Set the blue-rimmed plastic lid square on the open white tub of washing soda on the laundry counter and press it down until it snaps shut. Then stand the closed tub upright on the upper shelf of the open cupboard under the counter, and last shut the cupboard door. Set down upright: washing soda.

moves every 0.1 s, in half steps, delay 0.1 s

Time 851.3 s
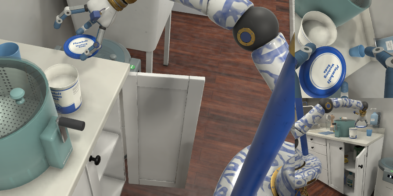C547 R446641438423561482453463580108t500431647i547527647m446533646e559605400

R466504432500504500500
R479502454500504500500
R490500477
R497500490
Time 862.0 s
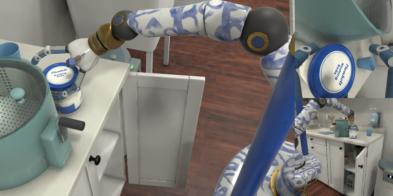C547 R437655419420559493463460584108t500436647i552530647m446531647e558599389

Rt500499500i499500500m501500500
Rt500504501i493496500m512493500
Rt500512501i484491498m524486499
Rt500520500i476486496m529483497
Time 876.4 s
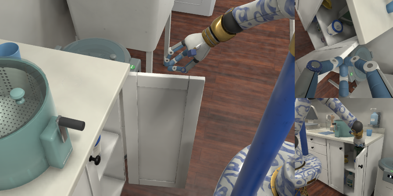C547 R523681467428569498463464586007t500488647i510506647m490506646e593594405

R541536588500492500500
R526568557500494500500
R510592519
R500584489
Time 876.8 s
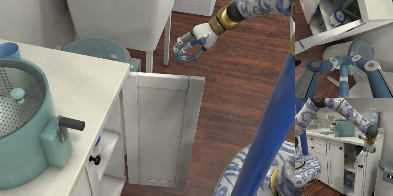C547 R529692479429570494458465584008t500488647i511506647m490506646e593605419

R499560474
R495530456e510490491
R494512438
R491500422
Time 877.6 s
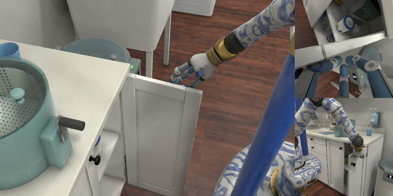C547 R524703452428569495460464584008t500488647i511506647m490506647e595597410

R459504416499502504500
R451508421500504504500
R443510425500504506500
R436512431500506506500i500499500
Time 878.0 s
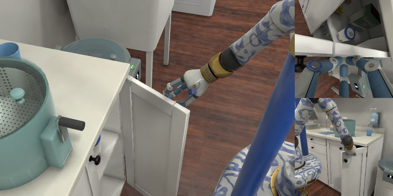C547 R516704437426567497463463585008t500488647i511507647m490506647e593595407

R431514440500508506500
R425518448499510508500
R423522456498512510500
R421524466501514509500
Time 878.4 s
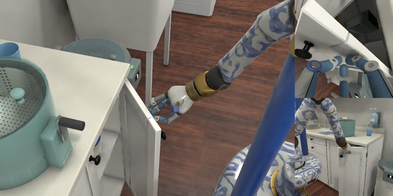C547 R501708425422563501470462587008t500488647i510506647m490506647e584598408

R424524476503516510500
R433522485503516510500
R439520492501514509500
R443518498502514507500
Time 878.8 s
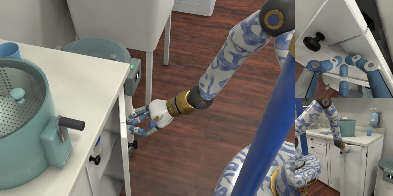C547 R484713419418557510482459590008t500488647i510506647m490506647e569604408

R449520500503516508500
R460516500502514507500
R467512503502510505500
R473510505502508505500
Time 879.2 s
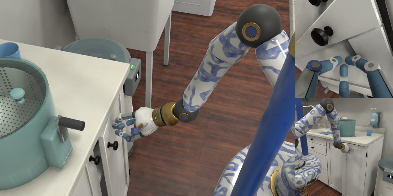C547 R475716419417553517492458590008t500488647i510506647m490506647e560609406

R475512503502508505500
R476510502500510504500
R478508502501508503500
R487504501
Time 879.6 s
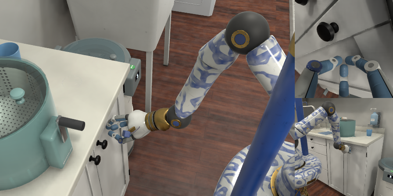C547 R469719420417551523498457590008t500488647i510506647m490506647e554613405

R497502501
R500500500499502502500
hold
R500500500500500500500
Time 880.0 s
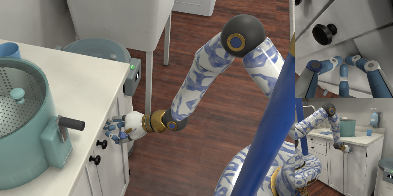C547 R469719420417550523500457590008t500488647i510506647m490506647e554614405

R503498499
R514496497e503490493
R526492493t500498500i502501500m498501500
R544486487500500496500t500492500i507504500m493504500
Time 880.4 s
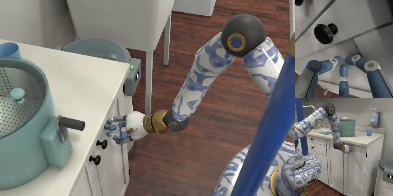C547 R471718419417550523499457590009t500487647i511506647m489506647e555612404

R555478484498500493500t500487500i512507500m488507500
R562474483495500490500t500484500i515509500m485508500
R564472484495500485500t500483500i516509500m484509500
R562472483496500483500t500483500i516509500m484509500
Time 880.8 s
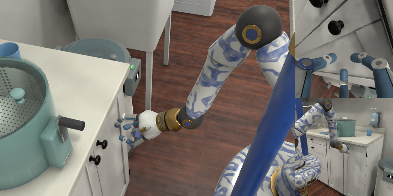C547 R484714416421557522496459591044t500469647i526515647m474515646e563603400

R558474481497500486500t500483500i516509500m484509500
R548478486496500488500t500483500i516509500m484509500
R536484490497500490500t500483500i516510500m484510500
R519492494t500482500i516510500m484510500
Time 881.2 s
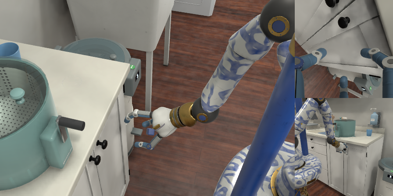C547 R495709413426564521493462592094t500444647i548528647m452528647e571594394

Rt500482500i516509500m484509500
Rt500485500i516509500m484509500
Rt500483499i516509499m484509499
hold
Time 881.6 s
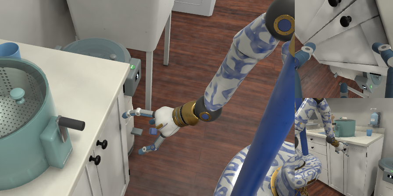C547 R495709413426564521493462592141t500422647i568540647m432539647e572594394

hold
Rt500498500m499501500
hold
hold
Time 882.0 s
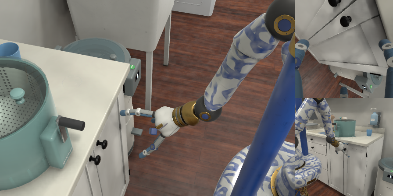C547 R495709413426564521493462592142t500418647i571541646m429541646e572594394

hold
hold
hold
hold
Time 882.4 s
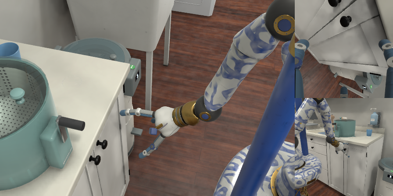C547 R495709413426564521493462592142t500418647i571541646m429541646e572594394

hold
hold
hold
hold
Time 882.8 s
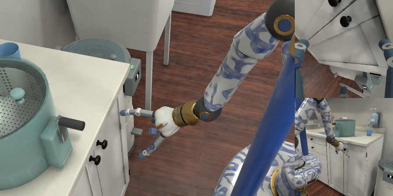C547 R495709413426564521493462592142t500418647i571541646m429541646e572594394

done
